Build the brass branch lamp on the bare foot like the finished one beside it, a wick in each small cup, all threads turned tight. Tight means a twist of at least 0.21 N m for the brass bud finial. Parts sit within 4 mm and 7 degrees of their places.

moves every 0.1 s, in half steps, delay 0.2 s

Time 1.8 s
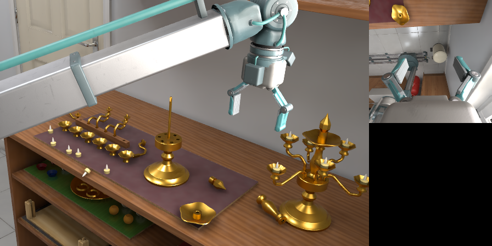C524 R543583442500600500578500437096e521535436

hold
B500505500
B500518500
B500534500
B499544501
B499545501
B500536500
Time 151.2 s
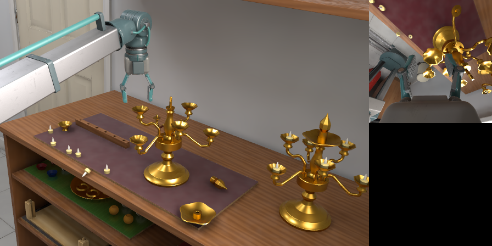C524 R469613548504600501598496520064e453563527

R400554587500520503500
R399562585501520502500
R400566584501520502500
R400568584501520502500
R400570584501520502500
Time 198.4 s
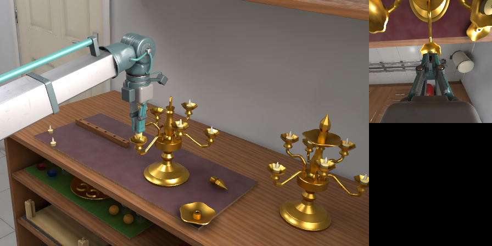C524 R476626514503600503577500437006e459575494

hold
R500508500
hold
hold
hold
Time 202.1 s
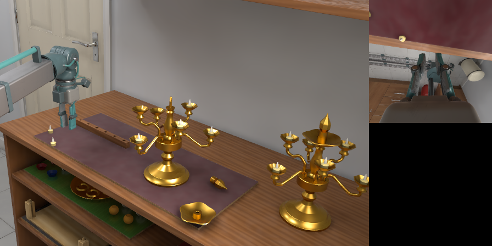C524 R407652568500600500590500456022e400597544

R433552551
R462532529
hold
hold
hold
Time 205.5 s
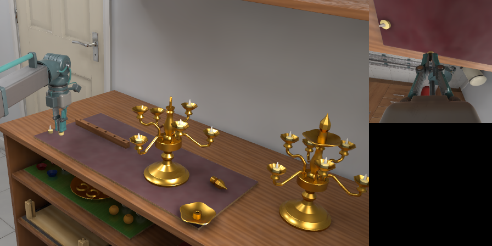C524 R406655577500600500591500459006e400599553

R632432490499500498500
R634434489
R637436490496500498500
R637438490
R638440491
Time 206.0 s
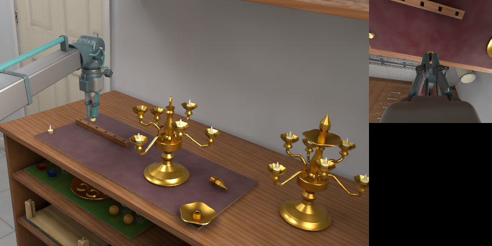C524 R436639575500600499591499459006e426585553

R638442489
R638442489499500498500
R638444489
R634448489
R618460491499500498500
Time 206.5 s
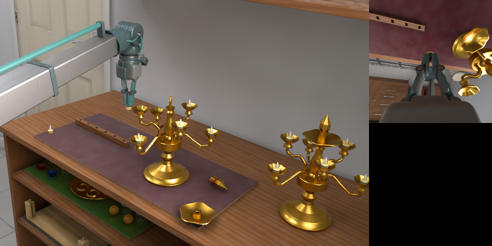C524 R470625572501600497591498459006e455573553

R590474493
R554488497
hold
hold
hold
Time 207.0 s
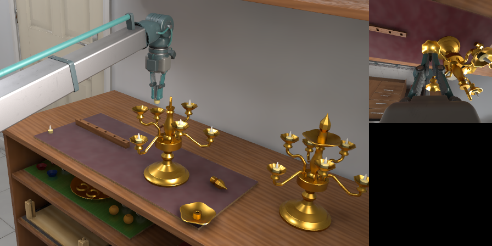C524 R486620571501600497591498459006e471568552

hold
hold
hold
R498502501
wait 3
R499518498
R498534497
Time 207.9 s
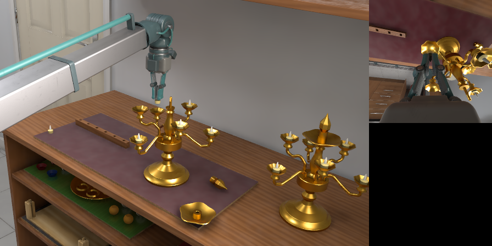C524 R486620571502600497591497459006e471568553

R499540498
R500534500
R500528500
R499526498
hold
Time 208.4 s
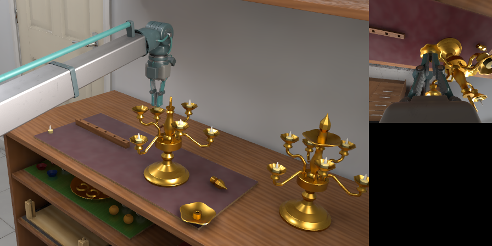C524 R485628571502600497591497459006e471575552

hold
hold
R500500500
hold
R500500500500500500516
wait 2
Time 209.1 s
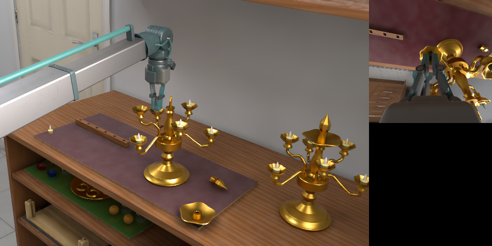C524 R485630571502600497591497459006e471576552

hold
hold
hold
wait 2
R498470501
R492440503
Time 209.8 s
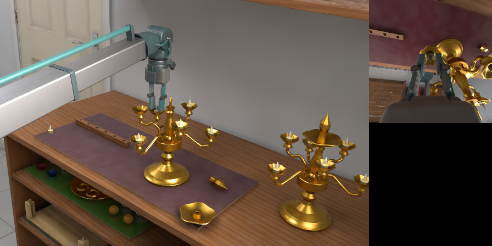C524 R485630571502600497591497459022e471576552

R470416509
R444416517
R410440529
R383470535
R366502542501500502500
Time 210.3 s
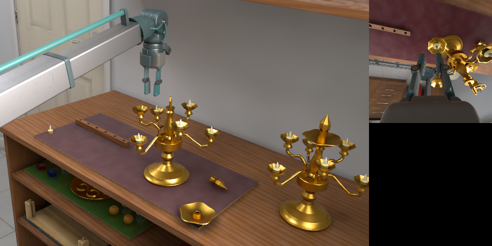C524 R477615574502600497591497459022e463563555

R360524544
R362540543
R364550543501500502500
R368556541503500500500
R371562542
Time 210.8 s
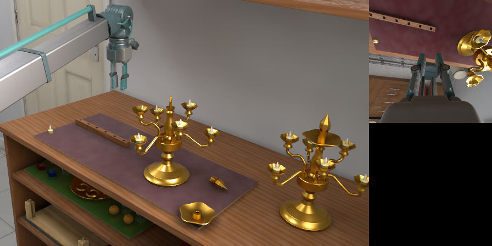C524 R443621584501600498591498459022e435567562

R371566539
R372570541501500502500
R374574539
R377578540
R378580539503500500500
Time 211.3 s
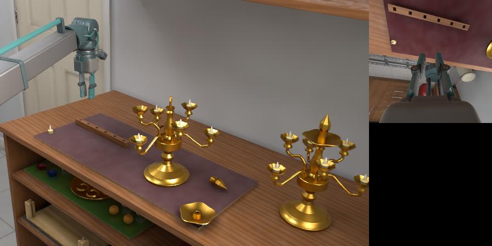C524 R417635593501600498591499459022e409581570

R380582538
R385586534
R394588533501500502500
R416578527
R442564518
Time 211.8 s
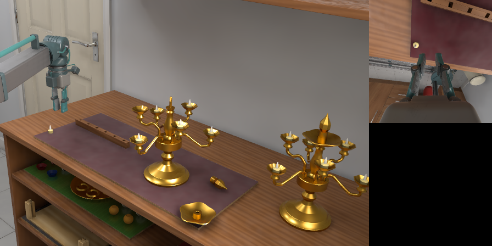C524 R388655602501600500591499459022e386598577

R470538509
R488518504501500502500
hold
hold
hold
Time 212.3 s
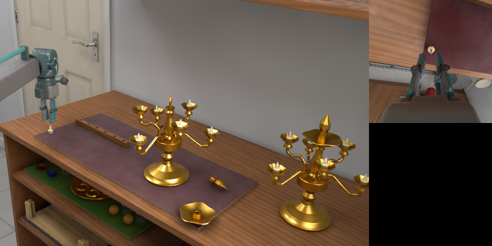C524 R383662603500600500591500459022e379606579

hold
hold
R502498499
hold
hold
R500500500
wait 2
R500526500
R500550500
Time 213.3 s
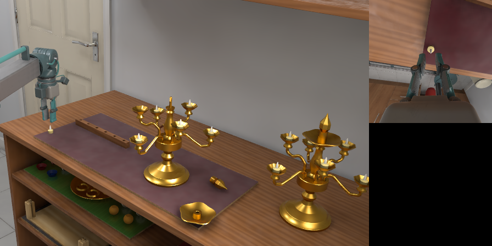C524 R383662603500600500591500459022e380605579

R500556500
R500540500
R499520498
hold
R500502500
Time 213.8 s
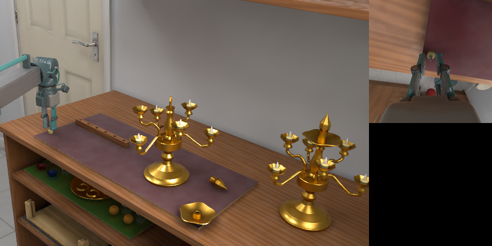C524 R383671603500600500591500459022e379613579

R500500500500500500485
hold
hold
hold
hold
hold
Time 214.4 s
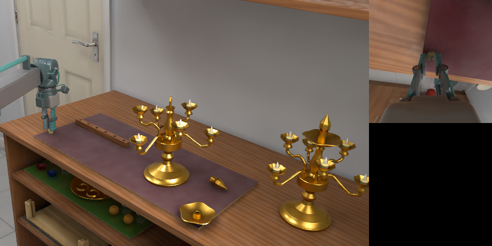C524 R383671603500600500591500459006e379613578

hold
hold
R508470497
R519440489
R547412470
R573406451
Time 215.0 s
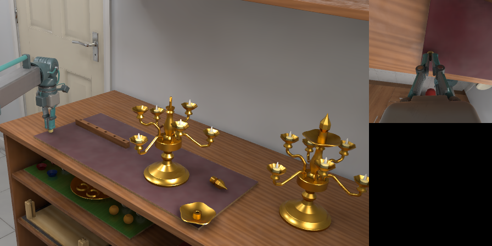C524 R384666603500600500591500459006e381609578

R596406438500500497500
R607412430
R612418427
R614424425499500498500
R617428426
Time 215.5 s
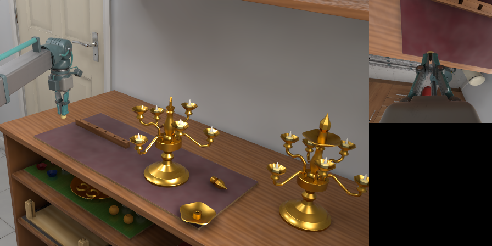C524 R404646589501600501591499459006e398591565

R615430424
R617432423499500498500
R619432422
R620434424499500496500
R620434424
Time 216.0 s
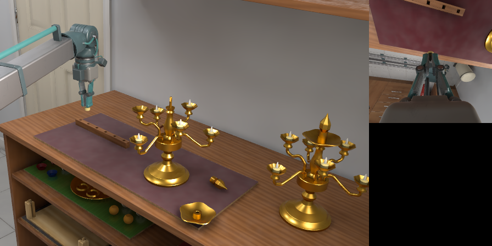C524 R431630572502600500591499459006e421577549

R620436424
R619438422499502498500
R620438421
R617442423499500498500
R602454433499500498500
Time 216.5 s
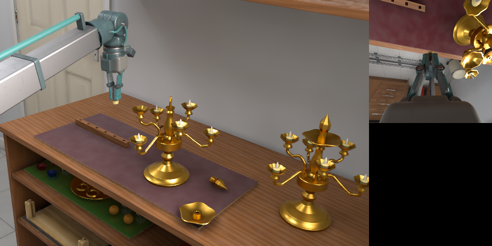C524 R460614552503600500591497458006e444564533

R581470448
R547484470
hold
hold
R500500500499500498500
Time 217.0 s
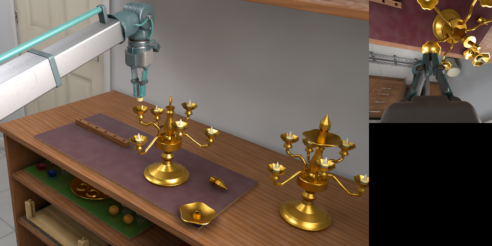C524 R474608544504600500591497459006e458558524

hold
hold
R500520500
R499536498
R499542498
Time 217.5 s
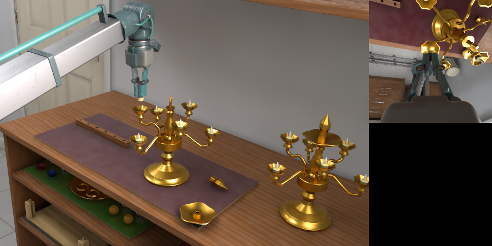C524 R474609544504600499591496459006e458559524

R499536498
R502530499
R502526499
hold
R500508500
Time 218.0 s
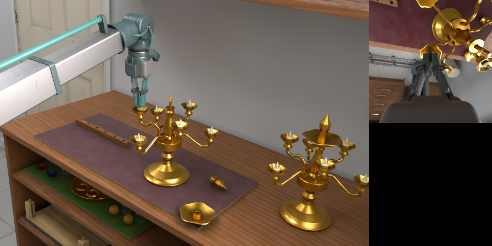C524 R474617543504600499591496459006e457566524

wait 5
R500502500
hold
hold
R500502500500500500516
hold
hold
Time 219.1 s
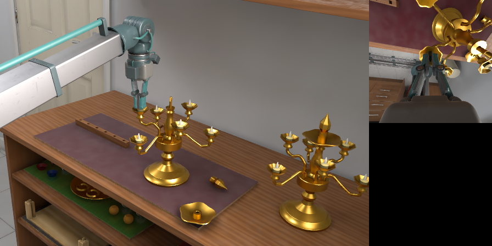C524 R474618543504600499591496459006e457567524

hold
hold
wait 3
R500470497
R503438493500502500511
R506412477501506502500
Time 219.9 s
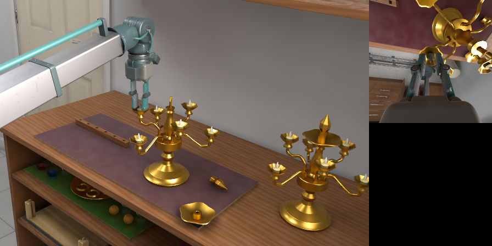C524 R474617543504600499591496459022e457566524

R512410455501510502500
R522440426501514502500
R534478405501516502500
R546522392501518502500
R556552388501520502500
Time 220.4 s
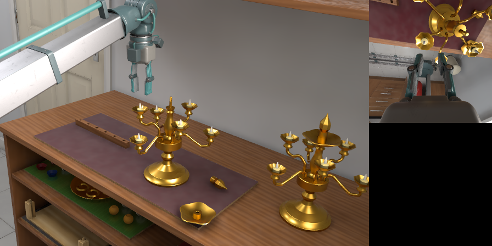C524 R476602534503600500588497453033e461553513

R564576392500522500500
R567588400498522501500
R571596409498522501500
R574598417501522502500
R575602423501520502500
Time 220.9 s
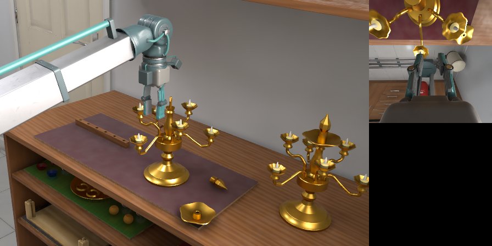C524 R490616510502600500579498439033e473567491

R577606429501520502500
R580610437500520500500
R581612441500522500500
R579612449500520500500
R575610457500518503500
